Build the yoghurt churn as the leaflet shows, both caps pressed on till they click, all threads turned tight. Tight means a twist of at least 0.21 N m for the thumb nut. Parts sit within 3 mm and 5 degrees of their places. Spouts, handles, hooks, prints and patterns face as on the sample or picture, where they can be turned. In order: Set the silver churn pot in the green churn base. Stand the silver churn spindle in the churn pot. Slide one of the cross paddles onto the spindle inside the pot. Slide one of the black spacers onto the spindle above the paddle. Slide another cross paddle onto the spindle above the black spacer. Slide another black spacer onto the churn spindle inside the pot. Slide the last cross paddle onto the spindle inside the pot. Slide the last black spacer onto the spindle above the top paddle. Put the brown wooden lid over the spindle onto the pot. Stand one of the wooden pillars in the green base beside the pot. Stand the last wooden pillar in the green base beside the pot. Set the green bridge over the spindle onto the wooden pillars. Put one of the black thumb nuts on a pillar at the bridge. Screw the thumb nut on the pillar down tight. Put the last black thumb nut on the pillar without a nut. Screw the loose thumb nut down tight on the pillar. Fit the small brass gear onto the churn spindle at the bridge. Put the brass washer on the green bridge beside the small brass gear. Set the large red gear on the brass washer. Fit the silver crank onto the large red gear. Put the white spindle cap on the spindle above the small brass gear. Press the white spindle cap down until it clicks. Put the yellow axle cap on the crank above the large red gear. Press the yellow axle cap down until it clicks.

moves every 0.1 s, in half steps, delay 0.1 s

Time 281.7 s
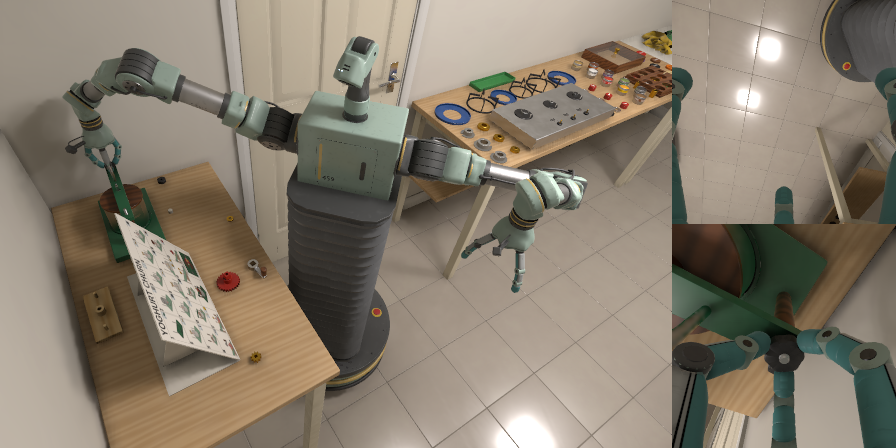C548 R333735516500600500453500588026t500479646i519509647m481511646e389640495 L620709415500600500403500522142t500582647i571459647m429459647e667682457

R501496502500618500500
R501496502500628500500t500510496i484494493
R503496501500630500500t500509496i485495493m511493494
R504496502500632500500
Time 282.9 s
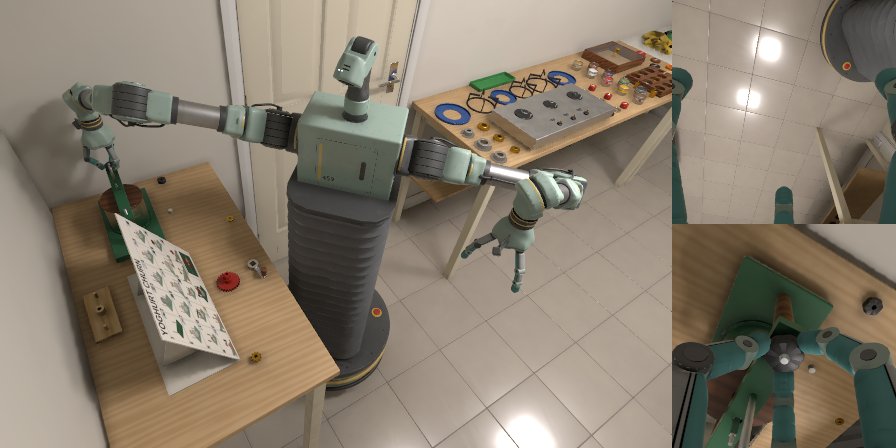C548 R332735516500600500587500548026t500480646i519510647m481511646e387651479 L620709415500600500403500522142t500582647i571459647m429459647e667682457

Rt500505498i491497497m507496497
Rt500501500i498499500m501499500
Rt500499500i501500500m499500500
Rt500498500i502501500m498501500
Rt500497499i503502499m497502499
Rt500497499
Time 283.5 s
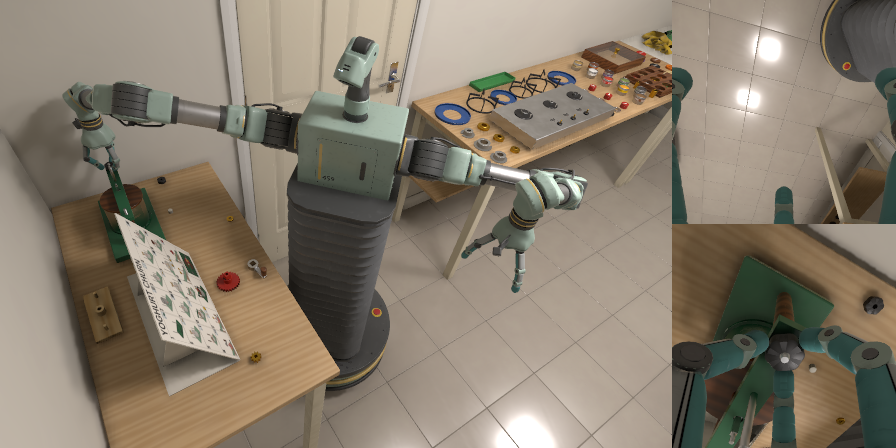C548 R333735516500600500588500548031t500477647i521511647m480512646e387651479 L620709415500600500403500522142t500582647i571459647m429459647e667682457

Rt500497500m498501500
Ri502502500
R502498503500492500500i501502500
R502498503500476500500t500499500
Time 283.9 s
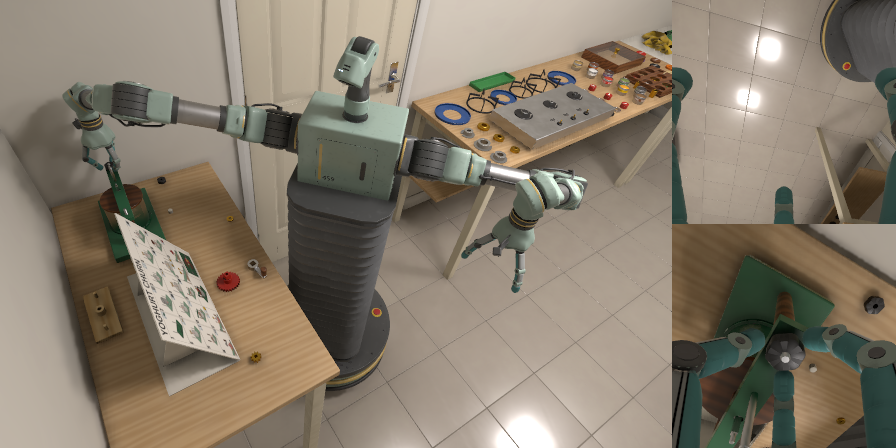C548 R333735516500600500588500548036t500474646i523512647m477513646e387651479 L620709415500600500403500522142t500582647i571459647m429459647e667682457

R502498503500450500500m499501500
R501498502500416500500t500499500
R501496502500390500500
R501496502500374500500
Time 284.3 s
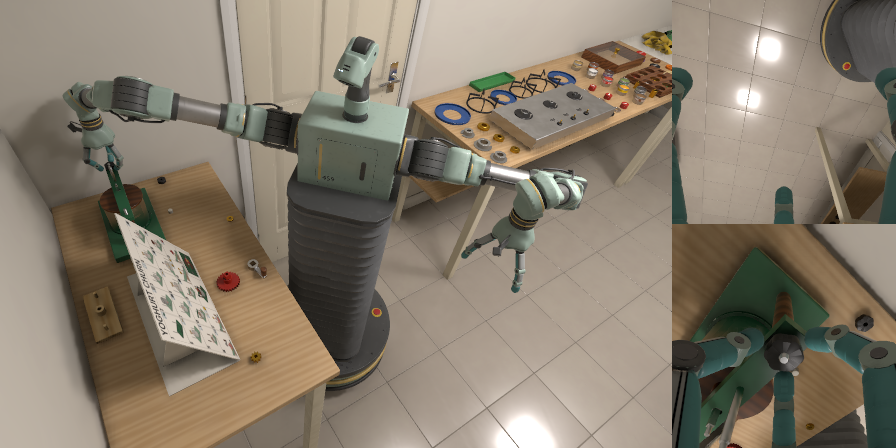C548 R333735516500600500569500572038t500473646i524514647m477514646e387649481 L620709415500600500403500522142t500582647i571459647m429459647e667682457

R501496502500370500500
R501496502500368500500
R503498501500368500500
R501498502500368500500
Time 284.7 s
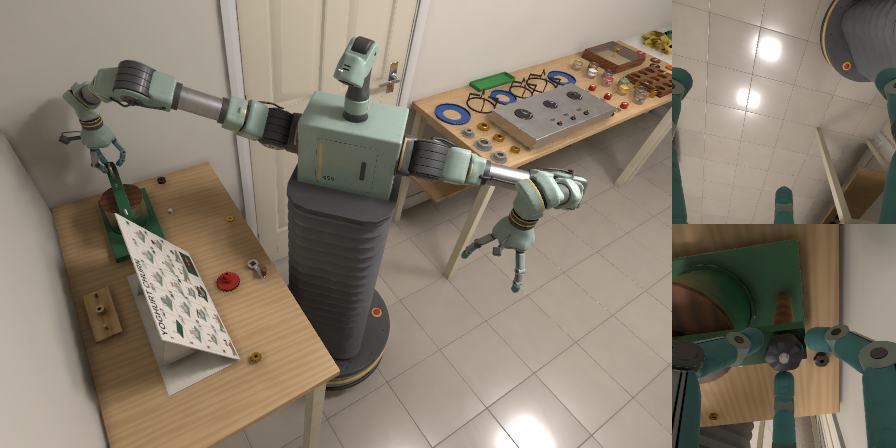C548 R333735516500600500503500600038t500473646i524514647m476514646e388643488 L620709415500600500403500522142t500582647i571459647m429459647e667682457

R501498502500384500500
R501496502500422500500
hold
R504496502500488500500
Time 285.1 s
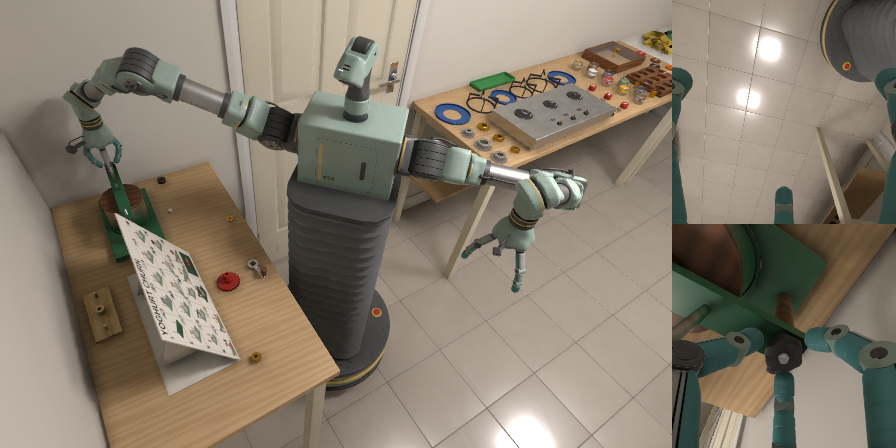C548 R332735516500600500446500584038t500473646i524514647m476514646e389640496 L620709415500600500403500522142t500582647i571459647m429459647e667682457

R503498501
hold
Rt500502500i498499500m501499500
Rt500504500i496498500m503498500
hold
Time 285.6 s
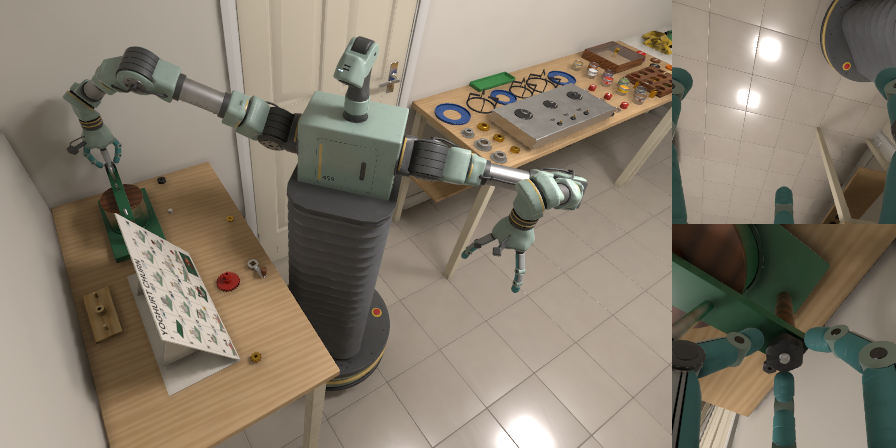C548 R333735516500600500444500583037t500474646i523513647m477514646e389639496 L620709415500600500403500522142t500582647i571459647m429459647e667682457

Rt500504500i496497500m503498500
Rt500504500i496497500m504498500
Rt500504500i495497500
Rt500500501i499499499m500500501
Rt500504498i493496496m506497497
Rt500510495i486492492m513493493
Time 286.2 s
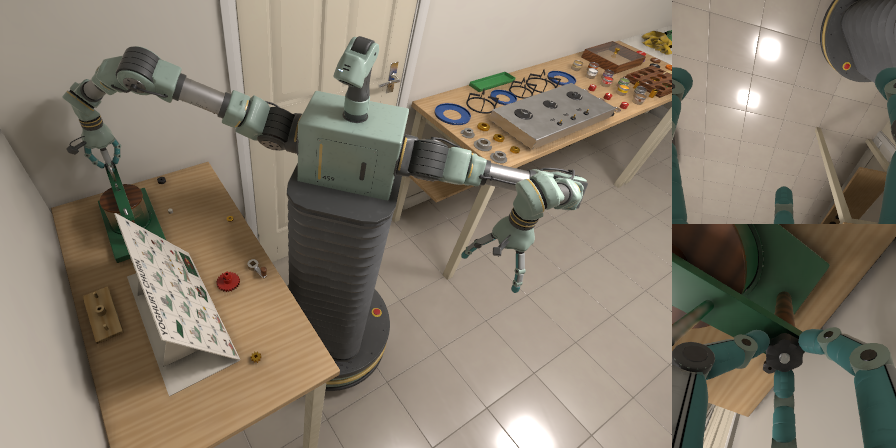C548 R333735516500600500444500583030t500478647i520511647m480512647e389639496 L620709415500600500403500522142t500582647i571459647m429459647e667682457

Rt500514493i481489490m518490490
hold
R501496502500514500500m516490492
R501496502500534500500i482491491
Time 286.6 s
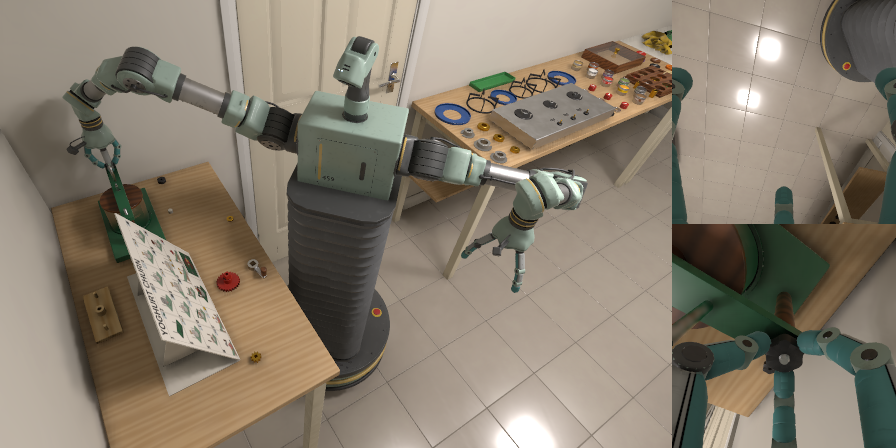C548 R333735516500600500444500583026t500479646i518510646m481511646e389639496 L620709415500600500403500522142t500582647i571459647m429459647e667682457

R502496503500568500500
R502496503500598500500e495522455
R501496502500620500500
R503496501500630500500
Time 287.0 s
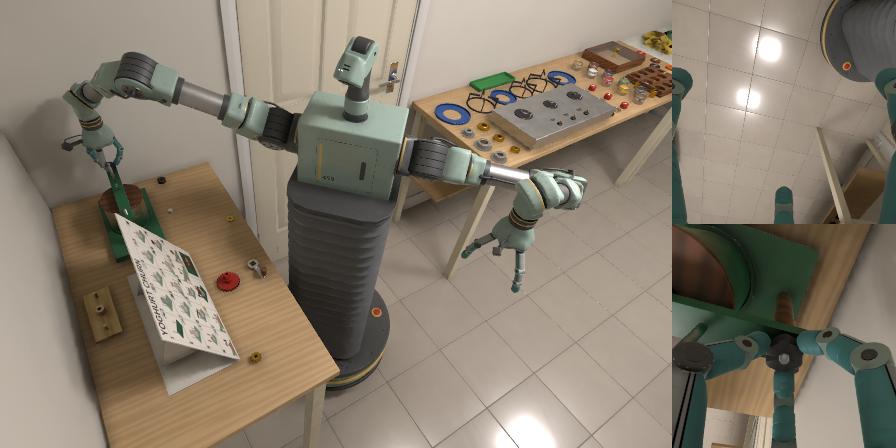C548 R333735516500600500479500598026t500479646i518510646m482511646e389641493 L620709415500600500403500522142t500582647i571459647m429459647e667682457

R503496501501632502500
R504496502501632502500
R504496502500632500500
R503496501500630500500
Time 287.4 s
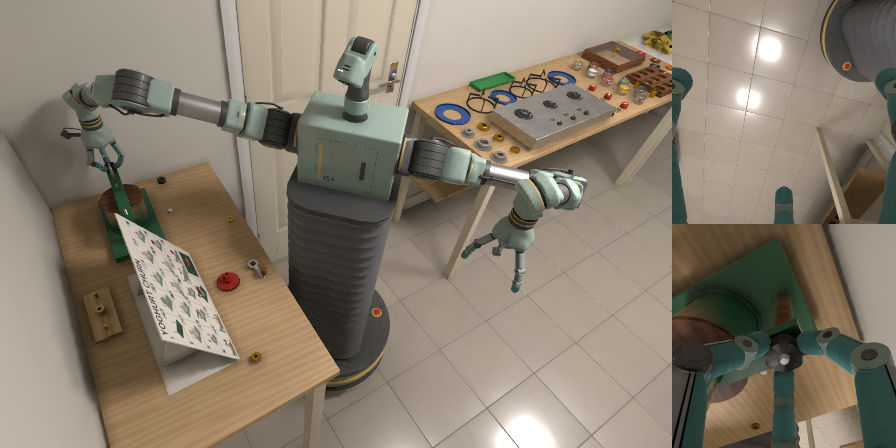C548 R332735516500600500551500586026t500479646i518510646m481511646e388646484 L620709415500600500403500522142t500582647i571459647m429459647e667682457

R503496501500600500500
hold
hold
hold
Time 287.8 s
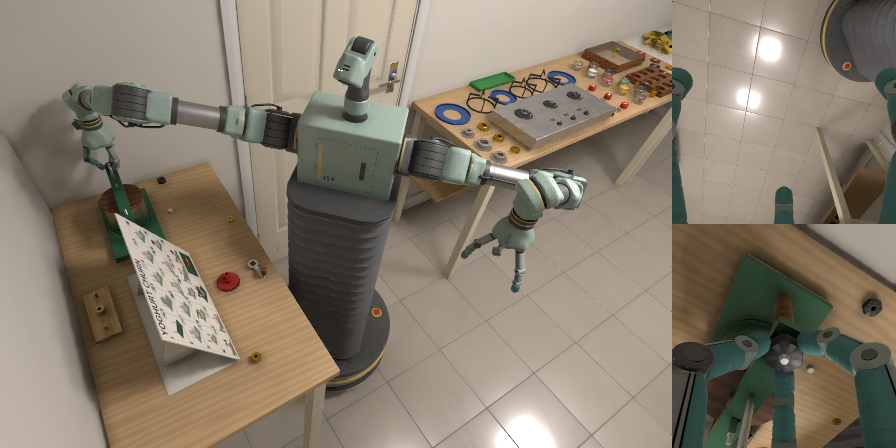C548 R332735516500600500587500549026t500479646i519510646m482511646e387652479 L620709415500600500403500522142t500582647i571459647m429459647e667682457

hold
Rt500511495i484493493m513492493
Rt500505498i493497497m506496497
Rt500499500i501500500m499500500
Rt500498500i501501500m498501500
Rt500497500i502501500m497501500
Rt500497500i502501500m497501500
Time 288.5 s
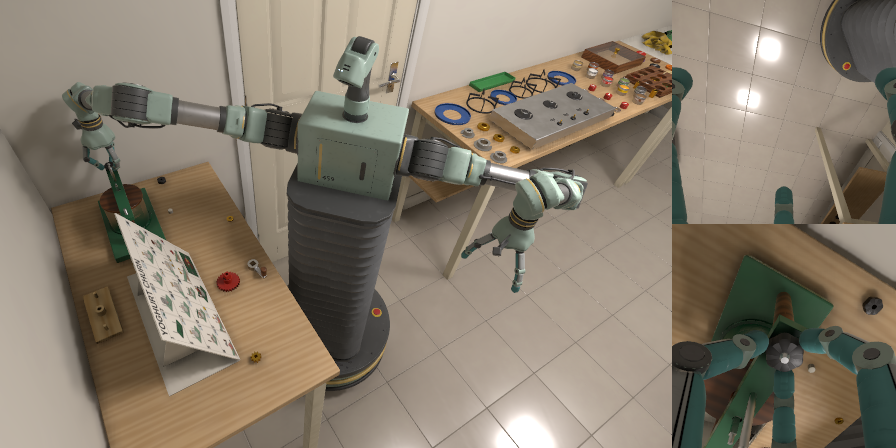C548 R333735516500600500587500549030t500477646i521511647m480512646e387652479 L620709415500600500403500522142t500582647i571459647m429459647e667682457

Rm498501500
hold
R502498503i501501500
R502498503500486500500t500499500
R502498503500466500500m499501500
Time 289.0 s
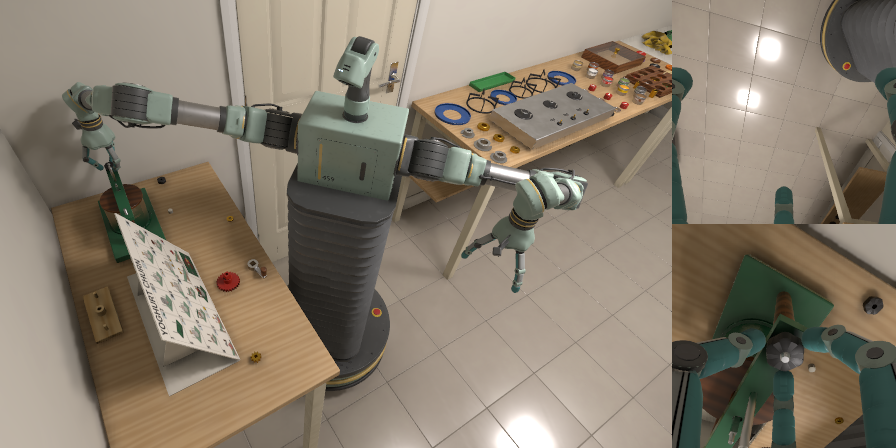C548 R333735516500600500587500549035t500475646i523512647m478512646e387652479 L620709415500600500403500522142t500582647i571459647m429459647e667682457

R501498502500432500500i501501500
R501496502498402501500
R501496502498382501500
R501496502498372501500m500500501
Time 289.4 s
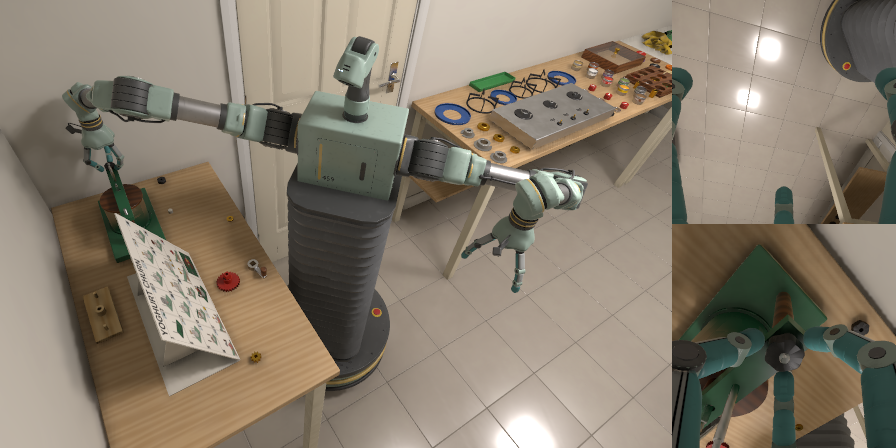C548 R333735516500600500563500578037t500474646i523513647m477513646e387649481 L620709415500600500403500522142t500582647i571459647m429459647e667682457

R502498503500368500500
R501498502500368500500t500499501
R501498502500368500500t500499500
R501496502500370500500
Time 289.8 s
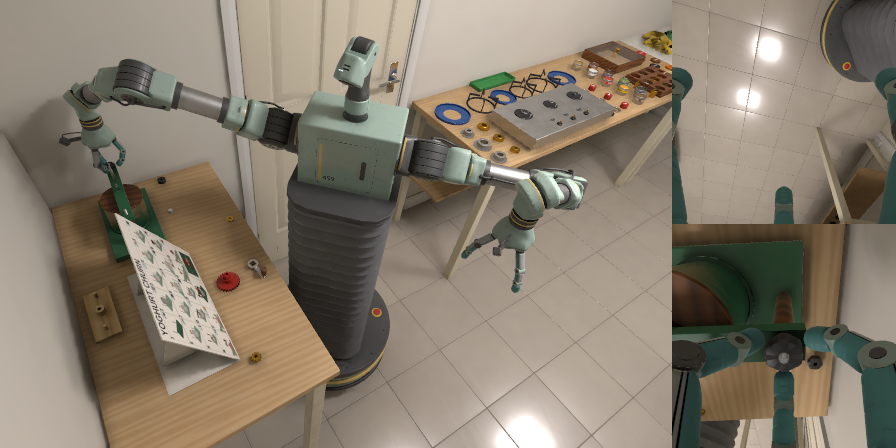C548 R333735516500600500494500600038t500473647i524513647m477513647e388643489 L620709415500600500403500522142t500582647i571459647m429459647e667682457

R503496501500402500500
R503496501500442500500
hold
hold
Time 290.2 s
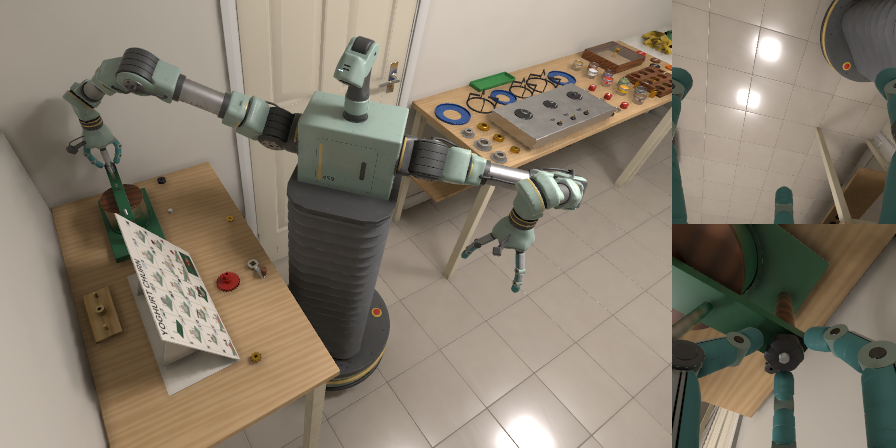C548 R333735516500600500445500583038t500473646i524513647m477513647e389640495 L620709415500600500403500522142t500582647i571459647m429459647e667682457

R501498502
hold
Rt500504501i495498500m505497500
hold
Rt500505500i495498500m505497500
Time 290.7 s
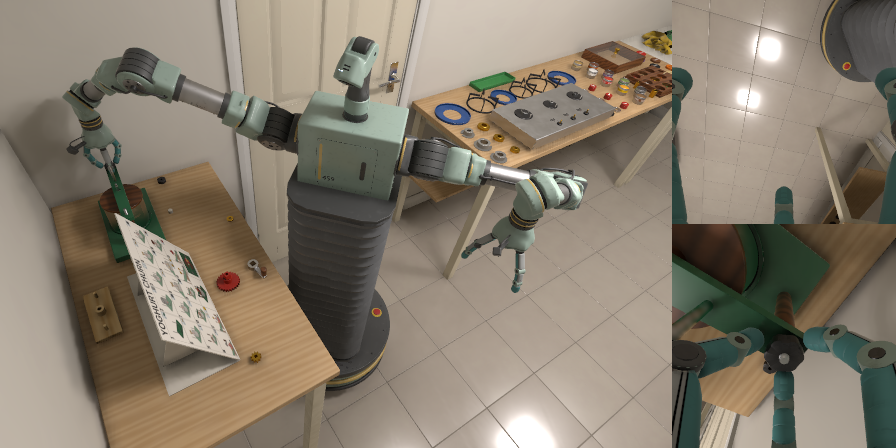C548 R333735516500600500444500583034t500474647i522512647m479512647e389640496 L620709415500600500403500522142t500582647i571459647m429459647e667682457

Rt500506500i495497500m505497500
Rt500506499i499499499m501500499
Rt500503499i496498498m505497498
Rt500508496i489494494m512493494
Rt500512494i482490491m518489490
R501496502500506500500t500514493i481489490m520488489
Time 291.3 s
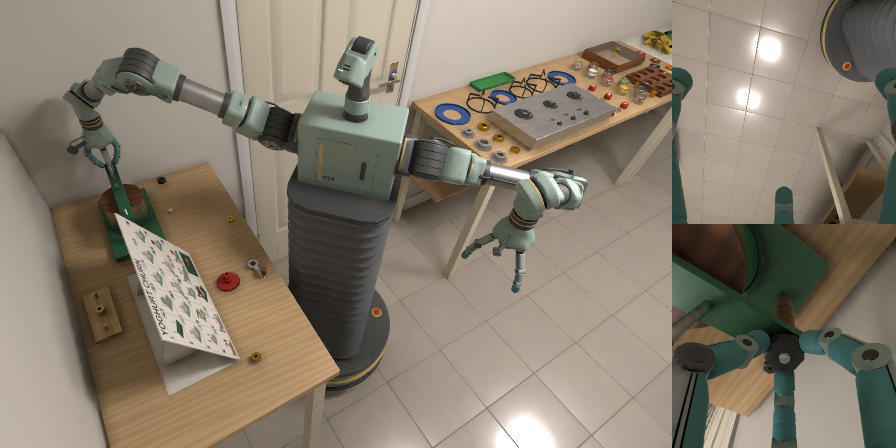C548 R333735516500600500444500583028t500479647i519511647m481511647e389640496 L620709415500600500403500522142t500582647i571459647m429459647e667682457

R501496502500524500500
R503496501500550500500i482490491m519489490
R503496501501584502500
R503496501501610502500
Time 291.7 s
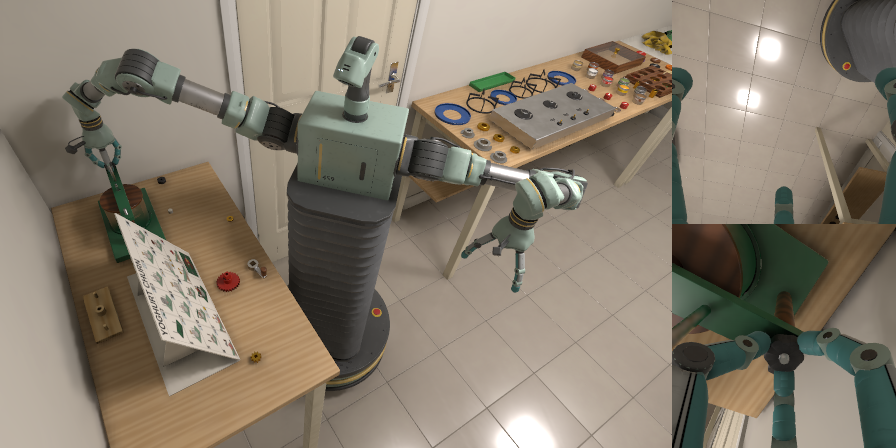C548 R333735516501600500453500588025t500479646i518510646m482510647e389640494 L620709415500600500403500522142t500582647i571459647m429459647e667682457

R503496501500626500500
R501496502498630501500
R501496502498632501500
R501496502500632500500
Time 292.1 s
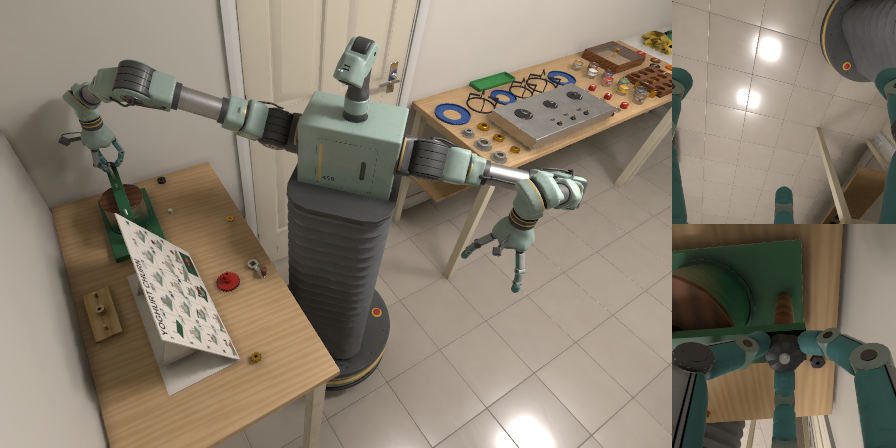C548 R333735516500600500516500599025t500480646i518510646m482511647e388644488 L620709415500600500403500522142t500582647i571459647m429459647e667682457

R503496501500632500500
R503496501500616500500
R503496501500578500500
R501496502500540500500
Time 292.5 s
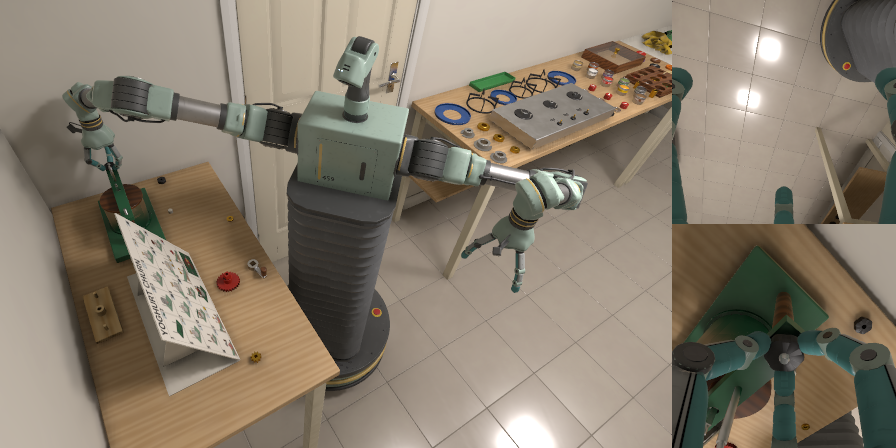C548 R333735516500600500578500563025t500479646i518510646m482511647e387650481 L620709415500600500403500522142t500582647i571459647m429459647e667682457

hold
hold
hold
Rt500511495i484492492m515490492
